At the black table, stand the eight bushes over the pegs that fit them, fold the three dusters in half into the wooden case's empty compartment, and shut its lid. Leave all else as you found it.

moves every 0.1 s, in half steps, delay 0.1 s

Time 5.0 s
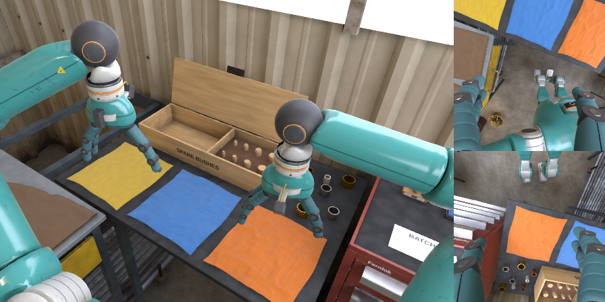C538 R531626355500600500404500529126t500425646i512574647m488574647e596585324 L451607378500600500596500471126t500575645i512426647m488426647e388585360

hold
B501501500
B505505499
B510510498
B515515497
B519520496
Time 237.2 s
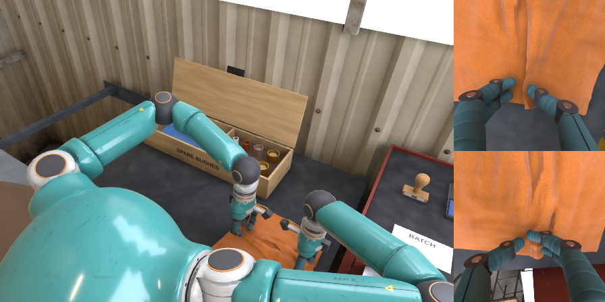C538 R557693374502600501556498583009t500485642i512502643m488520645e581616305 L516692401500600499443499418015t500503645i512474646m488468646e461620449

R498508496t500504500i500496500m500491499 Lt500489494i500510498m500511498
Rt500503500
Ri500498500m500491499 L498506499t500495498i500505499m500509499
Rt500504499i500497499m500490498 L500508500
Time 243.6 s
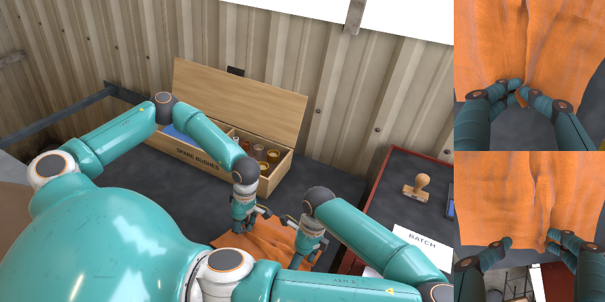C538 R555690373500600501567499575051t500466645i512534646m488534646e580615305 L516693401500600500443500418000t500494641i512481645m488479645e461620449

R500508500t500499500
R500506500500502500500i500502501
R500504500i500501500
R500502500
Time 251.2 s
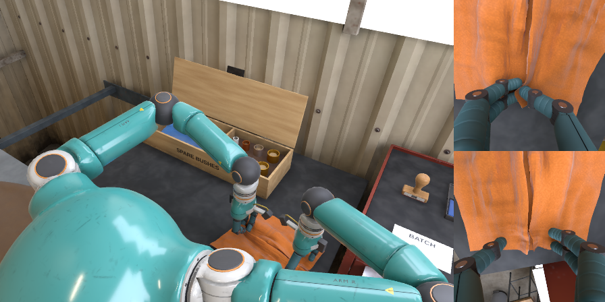C538 R554689373500600501568499573069t500456646i512541647m488542647e580615304 L516693401500600500443500418000t500494641i512481645m488479645e461620449

Rt500499500
hold
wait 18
R502504501
R502506501
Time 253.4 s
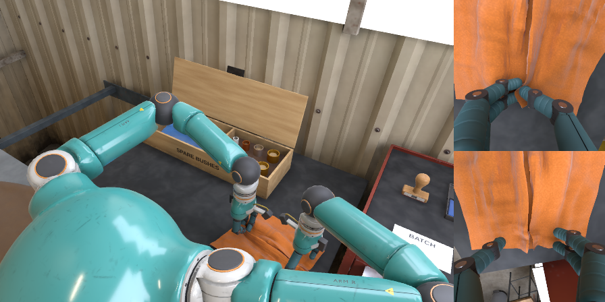C538 R555689373500600501568499573072t500455646i512544647m488544647e580615304 L516693401500600500443500418000t500494641i512481645m488479645e461620449

R499508502
R499510502
R500510500
R502506501
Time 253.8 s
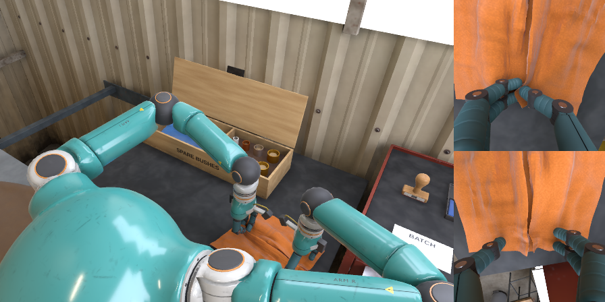C538 R554691373500600501568499573072t500455646i512544647m488544647e581616305 L516693401500600500443500418000t500494641i512481645m488479645e461620449

R500504500
hold
R500502500
hold
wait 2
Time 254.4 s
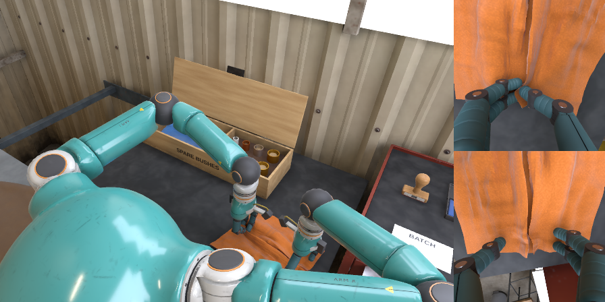C538 R554692373500600501568499573072t500455646i512544647m488544647e581616305 L516693401500600500443500418000t500494641i512481645m488479645e461620449

R500502500
R500504500
R500506500
R502506501
R502506501
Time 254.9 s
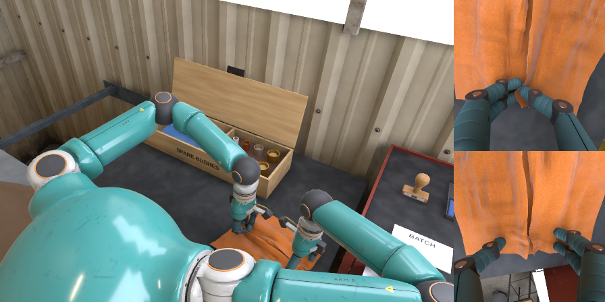C538 R554693373500600501568499573071t500455646i512544647m488543646e581616305 L516693401500600500443500418000t500494641i512481645m488479645e461620449

R500506500
hold
hold
hold
R500506500m500502501
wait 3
R500506500500500500500
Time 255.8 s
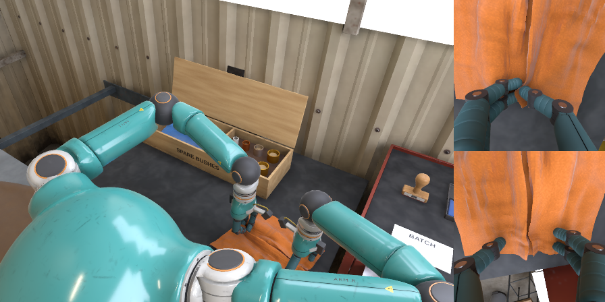C538 R554693373501600501568499573071t500455646i512543647m488543647e581616305 L516693401500600500443500418000t500494641i512481645m488479645e461620449

Ri500502499
Ri500501499m500503500
Rt500499500
R500504500
Ri500500501
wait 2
Rt500490500i500507500m500512500
Rt500479499i500516500m500523499
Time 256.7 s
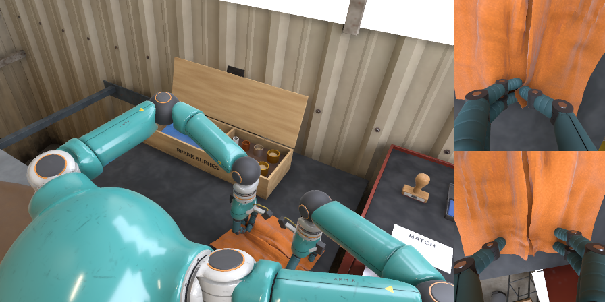C538 R554693373501600501568498573072t500455645i512545647m488543646e581616305 L516693401500600500443500418000t500494641i512481645m488479645e461620449

R500506500t500471498i500526499m500534497
Rt500472496m500531495
Rt500479495i500517498
Ri500505499m500498501
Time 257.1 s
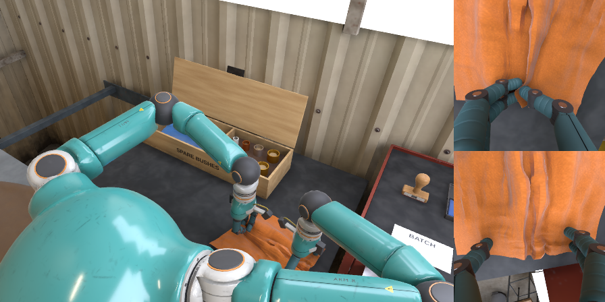C538 R554693373501600501568498573126t500428644i512568647m488577644e581617305 L516693401500600500443500418000t500494641i512481645m488479645e461620449

Rt500495499m500490503
R503502499t500507503m500489503
R502504501t500510504i500499500m500493502
Rt500510504i500498501
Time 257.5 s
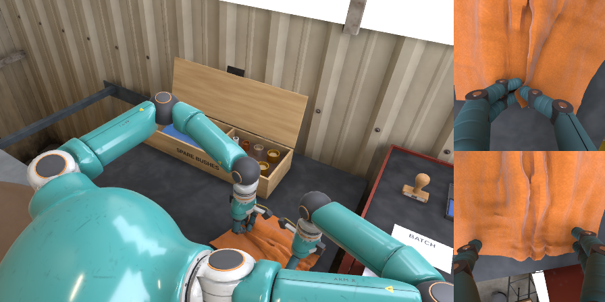C538 R554693373501600501568498573126t500423643i512570646m488571646e581617305 L516693401500600500443500418000t500494641i512481645m488479645e461620449

R500506500t500512504i500494502m500493503
Rt500517505i500490503m500489504
Rt500520505i500487503m500486504
R502506501
R502506501
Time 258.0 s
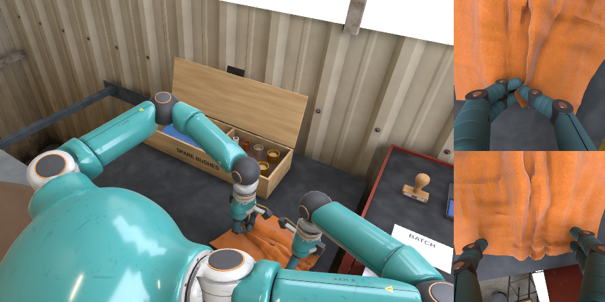C538 R554693373501600501568499573119t500430645i512565647m488568647e581616305 L516693401500600500443500418000t500494641i512481645m488479645e461620449

Rm500491502
R503506499t500510502i500496501m500494501
Rt500507501i500498500m500496500
Rt500504501i500499500m500498500
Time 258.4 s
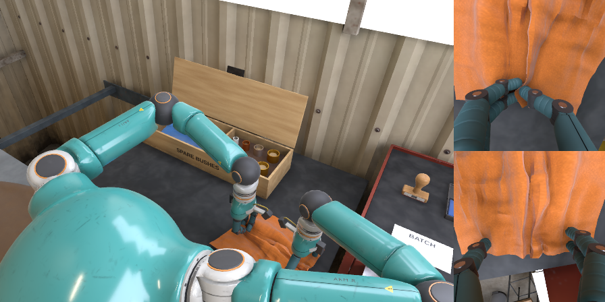C538 R554693373501600501568499573111t500435647i512562648m488564648e581616305 L516693401500600500443500418000t500494641i512481645m488479645e461620449

R500504500t500503500i500500499
Rt500502500m500499500
hold
R502506501i500501500
Rm500499500
hold
R501504498t500501500
Ri500501499
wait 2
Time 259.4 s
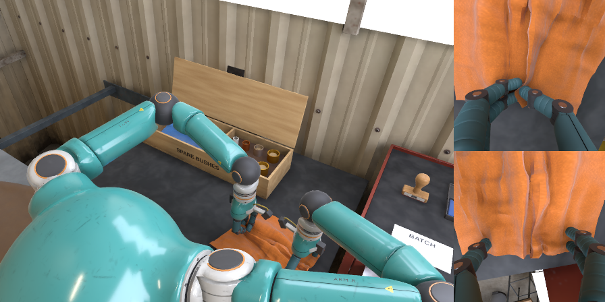C538 R554693373501600501568499573112t500435646i512562647m488564647e581616305 L516693401500600500443500418000t500494641i512481645m488479645e461620449

R500500500
hold
R500498500
R500494500
R501490498
R503490499t500496500i500505500m500504499
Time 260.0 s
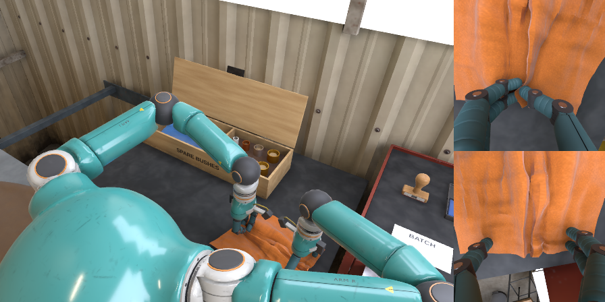C538 R554692373501600501568499573111t500435646i512563647m488564647e581616305 L516693401500600500443500418000t500494641i512481645m488479645e461620449

R502492501
hold
R500498500m500502500
hold
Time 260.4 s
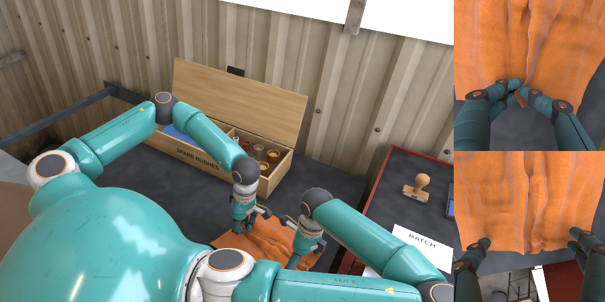C538 R555690373501600501568498573120t500431646i512568646m488568646e580616305 L516693401500600500443500418000t500494641i512481645m488479645e461620449

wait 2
Rt500505500i500495500m500496500
Rt500513500i500488500m500488500
Ri500488500m500488500
Rt500509500i500488500m500489500
Rt500505500i500488500m500488500
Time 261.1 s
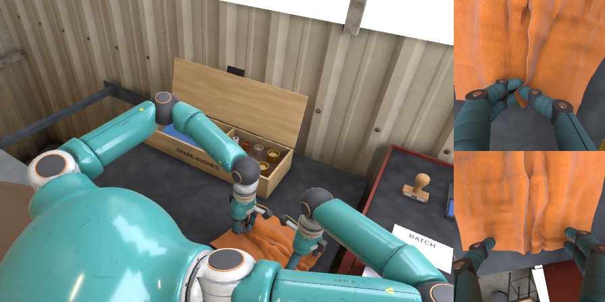C538 R555690373501600501568498573098t500442646i512557647m488557647e580616304 L516693401500600500443500418000t500494641i512481645m488479645e461620449

Rt500504500i500488500m500488500
Rt500505500i500488500m500488500
Rt500507500i500488500m500488500
Rt500508500i500488500m500488500
